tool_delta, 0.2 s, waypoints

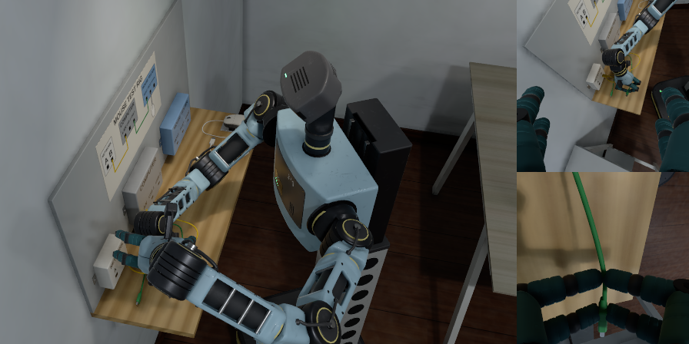R -188 1293 813, 23 94 -24, 95 -28 -17, 0, tips 19 -7 109, 19 8 108, -19 9 109, -19 -9 109. L -168 829 606, -30 67 68, 95 29 14, 112, tips 19 66 131, 19 -66 131, -19 -66 131, -19 66 131. Base. Camera 1338, 2 72 70, 100 -3 0

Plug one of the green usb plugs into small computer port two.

R502539490478488510500t500513489i500481482m500481482r500519482 L500500500 B500500500
